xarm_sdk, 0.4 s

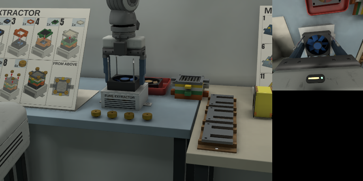R 419 -308 873, 0 0 -100, -20 -98 0, 90. Base. Camera -553 -398 1141, 95 6 -30, 6 -100 -1
arm.set_servo_cartesian([419.0, -307.7, 872.8, 180.0, -0.1, -11.8])
arm.set_gripper_position(692)
base.move(0.0, 0.0, 0.0)

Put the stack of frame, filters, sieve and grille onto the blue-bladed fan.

arm.set_servo_cartesian([419.0, -307.6, 877.5, 179.9, -0.1, -11.8])
arm.set_gripper_position(725)
base.move(0.2, 0.0, 0.0)
